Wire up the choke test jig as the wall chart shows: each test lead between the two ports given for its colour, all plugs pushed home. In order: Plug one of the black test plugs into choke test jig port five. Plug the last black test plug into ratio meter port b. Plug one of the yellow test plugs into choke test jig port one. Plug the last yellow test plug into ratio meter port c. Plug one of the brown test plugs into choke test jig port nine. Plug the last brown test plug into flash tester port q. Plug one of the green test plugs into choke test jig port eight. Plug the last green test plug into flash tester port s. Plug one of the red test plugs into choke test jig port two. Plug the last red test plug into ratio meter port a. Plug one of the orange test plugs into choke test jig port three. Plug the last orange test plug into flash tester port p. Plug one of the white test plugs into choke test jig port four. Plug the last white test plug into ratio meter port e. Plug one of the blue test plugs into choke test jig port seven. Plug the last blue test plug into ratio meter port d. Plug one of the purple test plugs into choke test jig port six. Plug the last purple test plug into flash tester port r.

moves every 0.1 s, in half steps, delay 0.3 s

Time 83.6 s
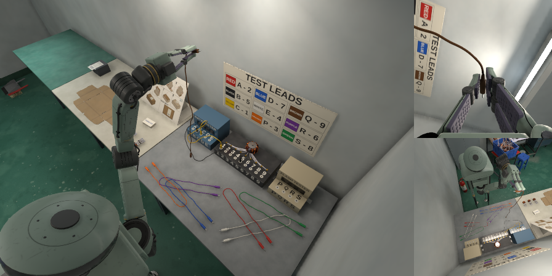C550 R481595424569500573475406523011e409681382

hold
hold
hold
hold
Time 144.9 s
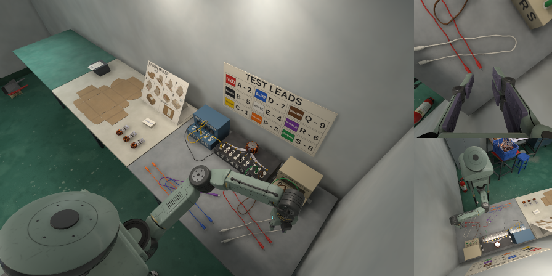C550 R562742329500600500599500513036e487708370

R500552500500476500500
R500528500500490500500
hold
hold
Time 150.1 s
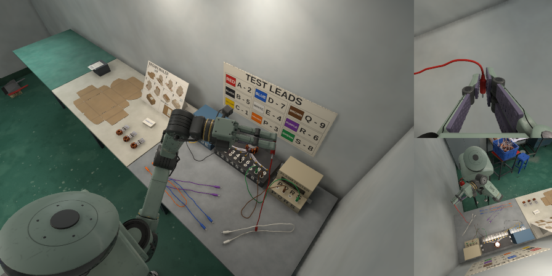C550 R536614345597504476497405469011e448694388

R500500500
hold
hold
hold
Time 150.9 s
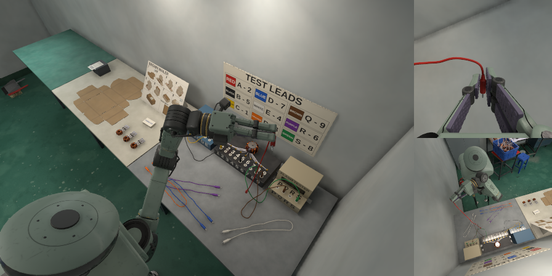C550 R535609345597500477492406467011e448691386

hold
hold
hold
hold
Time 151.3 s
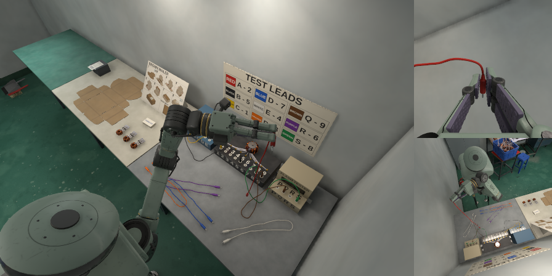C550 R535609345597500477492406467011e448691386

hold
hold
hold
hold
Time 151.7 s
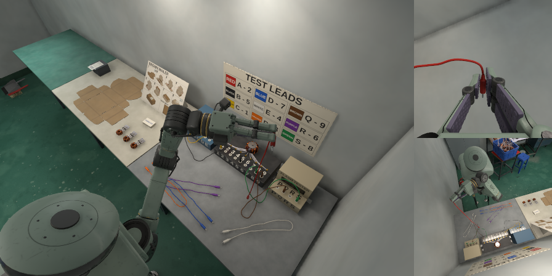C550 R535609345597500477492406467011e448691386

hold
hold
hold
hold
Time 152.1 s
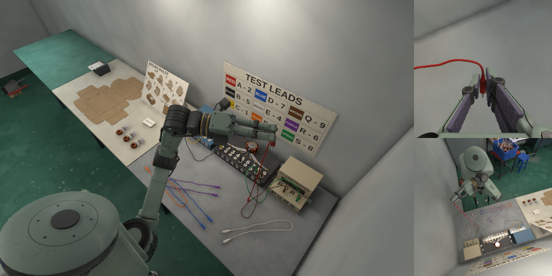C550 R535609345597500477492406467011e448691386

hold
hold
hold
hold
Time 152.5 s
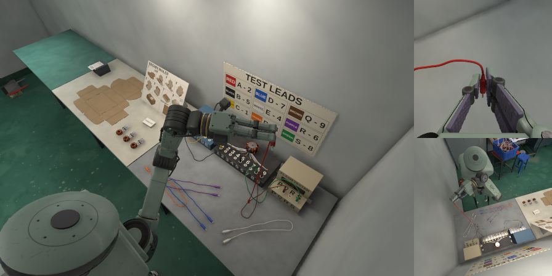C550 R535609345597500477492406467011e448691386

hold
hold
hold
hold
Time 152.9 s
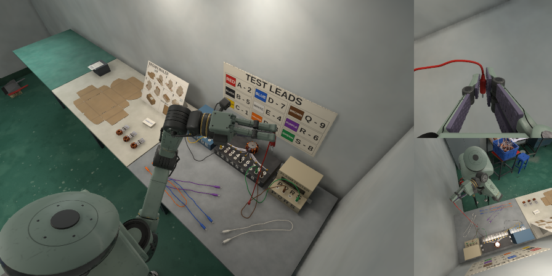C550 R535609345597500477492406467011e448691386

hold
hold
hold
hold
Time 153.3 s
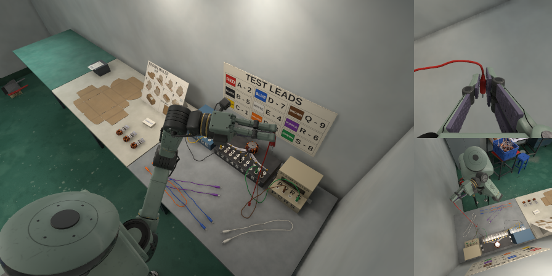C550 R535609345597500477492406467011e448691386

hold
hold
hold
hold
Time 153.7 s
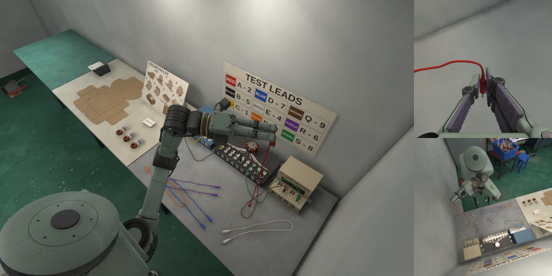C550 R535609345597500477492406467011e448691386

hold
hold
hold
hold
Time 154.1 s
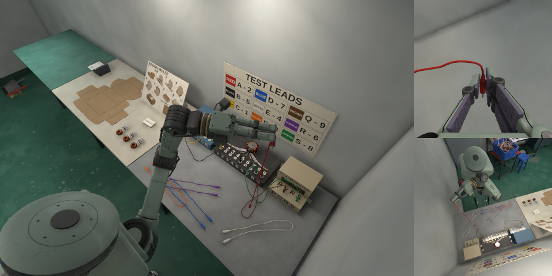C550 R535609345597500477492406467011e448691386

hold
hold
hold
hold
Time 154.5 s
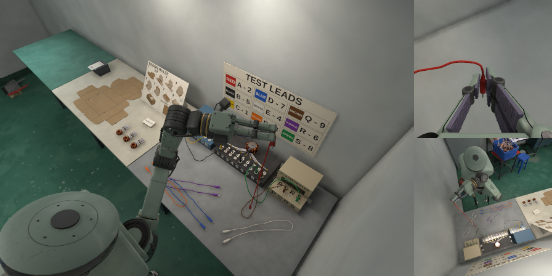C550 R535609345597500477492406467011e448691386

hold
hold
hold
hold
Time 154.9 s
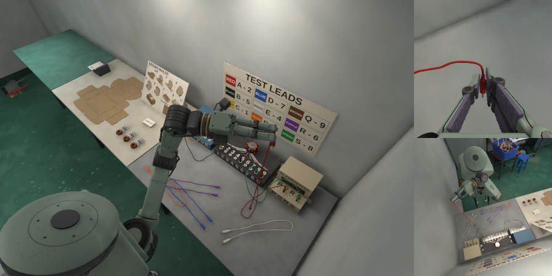C550 R535609345597500477492406467011e448691386

hold
hold
hold
hold
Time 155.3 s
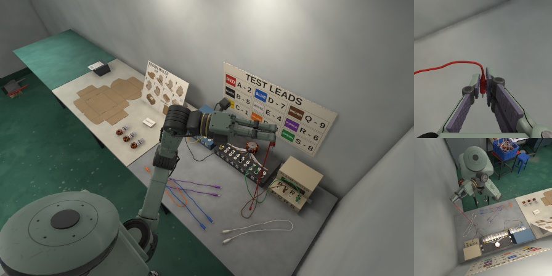C550 R535609345597500477492406467011e448691386

hold
hold
hold
hold
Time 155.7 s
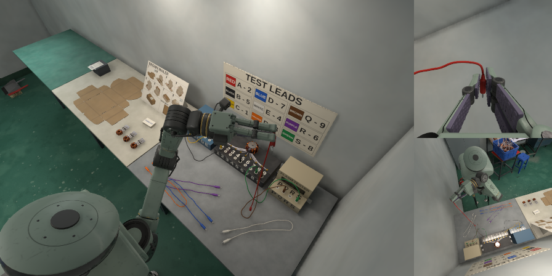C550 R535609345597500477492406467011e448691386

hold
hold
hold
hold
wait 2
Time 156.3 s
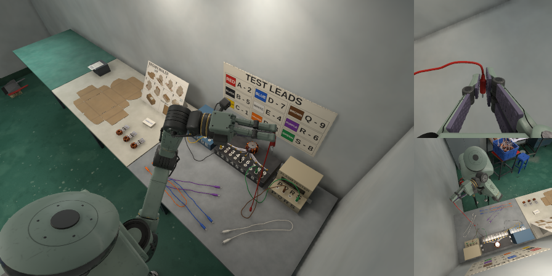C550 R535609345597500477492406467011e448691386

R502506473500498500500
R506512444500496500500
R512518409500492500500
R514526389500488500500e545486473
R513540381502484499500e586498462
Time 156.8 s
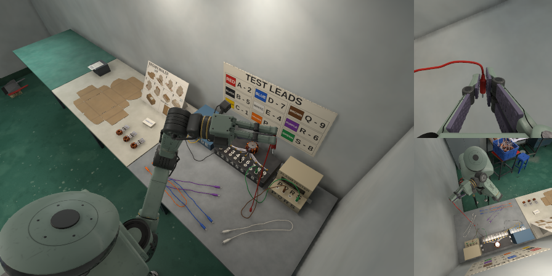C550 R535610342597500478493406467011e448691386

R510552395500484500500e593508457
R499578442500482500500e554524485
R490598497500480500500
R484598553501478502500
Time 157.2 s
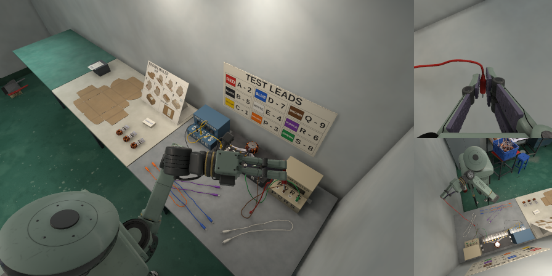C550 R538617319599500487495406466010e457688381

R484590584499476503500
R481586598499470503500
R481582600501464502500
R480582602501460502500e433530537
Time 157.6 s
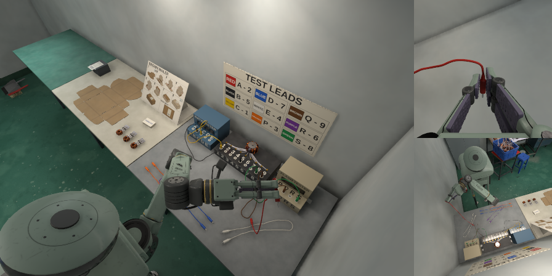C550 R535637321600499503500406466010e461696383

R479580601499458503500e426518531
R478580601499458503500
R478582603499460503500
R479582601499462503500
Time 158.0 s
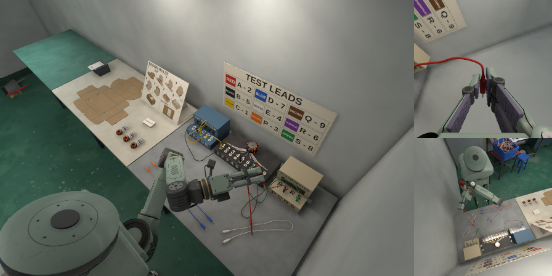C550 R532653340597499525507406467011e450707394

R479582601499462503500
R479578599501466502500
R479578601501470504500
R481578604508472510500e433540511
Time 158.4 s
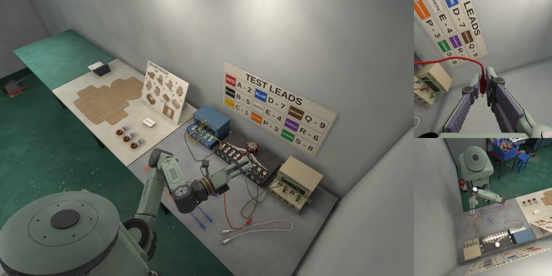C550 R526672364584500555518406472011e437714399

R482574602518476519500e426526503
R483572605527478530500
R484572607532480539500
R484570607535482546500e431512493
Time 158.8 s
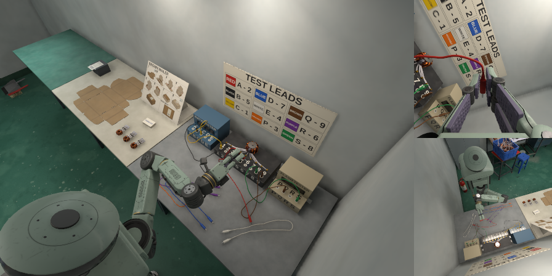C550 R522689386569500572529408472011e424724402

R485568609535486551500
R486568607534488553500
R487568604534490553500
R488576599534492553500
